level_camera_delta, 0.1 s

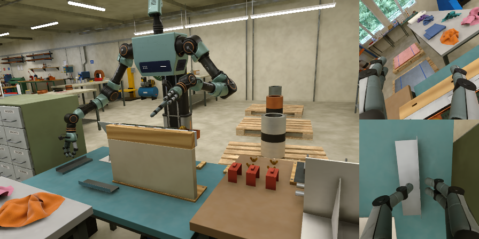R -738 536 1460, -10 98 -18, -88 0 48, 23, tips 0 -21 145, 12 19 147, -12 19 147. L -97 187 1033, -56 39 -73, -53 52 67, 126, tips 0 75 145, 12 -74 147, -12 -74 147. Base. Camera 614, -1 23 97, 100 6 0

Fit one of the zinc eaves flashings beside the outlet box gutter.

R500522499500500500491t500508497i500494498m500494498 L500500500
